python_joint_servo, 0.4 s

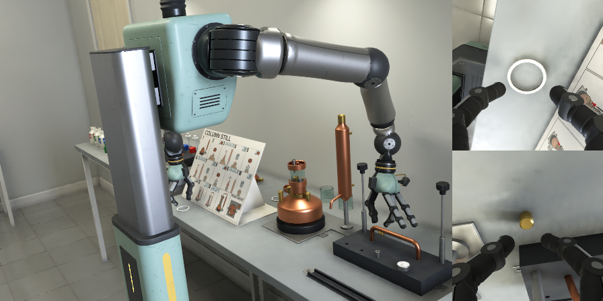R joints 79 18 -127 59 -60 17 -130, 539 -227 55, -22 -5 -97, -7 -100 6, 27, tips 0 -23 145, 23 103 129, 0 22 147, -23 102 130. L joints 55 89 -117 116 -30 -23 -64, 212 453 42, 1 -1 -100, 98 22 1, 46, tips 0 33 145, 23 -102 129, 0 -31 147, -23 -103 129. Torso joints 839. Base. Camera -519 -1119 674, 50 83 -26, 83 -54 -11
right.servo_j([1.384, 0.308, -2.218, 1.035, -1.050, 0.305, -2.262])
right.gripper.move(0.027)
right.move_thumb(0.000, -0.023, 0.145)
right.move_index(0.023, 0.103, 0.129)
right.move_middle(0.000, 0.022, 0.147)
right.move_ring(-0.023, 0.102, 0.130)
left.servo_j([0.965, 1.550, -2.051, 2.020, -0.515, -0.400, -1.119])
left.gripper.move(0.046)
left.move_thumb(0.000, 0.033, 0.145)
left.move_index(0.023, -0.102, 0.129)
left.move_middle(0.000, -0.031, 0.147)
left.move_ring(-0.023, -0.103, 0.129)
torso.move(0.839)
base.move(0.000, 0.000, 0.000)

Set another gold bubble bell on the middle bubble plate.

right.servo_j([1.311, 0.278, -2.189, 0.918, -1.051, 0.303, -2.337])
right.move_thumb(0.000, -0.022, 0.145)
right.move_ring(-0.023, 0.103, 0.129)
left.servo_j([0.964, 1.549, -2.051, 2.019, -0.515, -0.400, -1.119])
left.gripper.move(0.047)
